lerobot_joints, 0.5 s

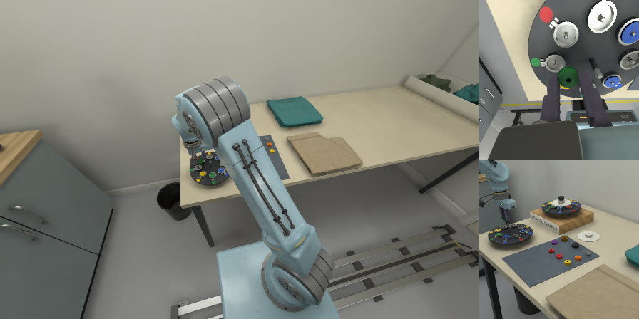R joints -36 35 -14 97 -5 57 -7, 536 235 97, 1 0 -100, 17 -98 0, 23. Torso joints 452. Camera 17 167 638, 65 -15 -74, -23 -97 0
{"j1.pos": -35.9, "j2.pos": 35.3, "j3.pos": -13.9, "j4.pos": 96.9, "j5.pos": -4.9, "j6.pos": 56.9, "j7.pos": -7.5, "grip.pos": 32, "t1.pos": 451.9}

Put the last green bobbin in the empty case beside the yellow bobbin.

{"j1.pos": -37.3, "j2.pos": 37.4, "j3.pos": -13.3, "j4.pos": 97.2, "j5.pos": -3.4, "j6.pos": 54.0, "j7.pos": -5.1, "grip.pos": 1, "t1.pos": 452.4}
